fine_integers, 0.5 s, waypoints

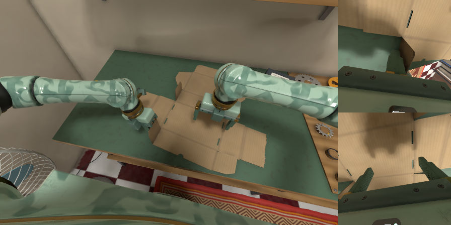R 429 -85 71, 1 1 -100, -15 -99 -1, 110. L 365 132 26, -8 -38 -92, -19 -90 39, 0. Base. Head 12 57. Camera 141 16 529, 54 11 -84, 21 -98 0
42927,-8506,7140,-31203,2296,-77,10972,36549,13212,2557,27267,-2895,-527,0,0,0,0,2074,9880

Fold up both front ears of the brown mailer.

43605,-9868,4612,-31255,1468,-74,10972,35454,9178,2595,27374,-1571,-303,0,-3,-10,-3,2095,9872
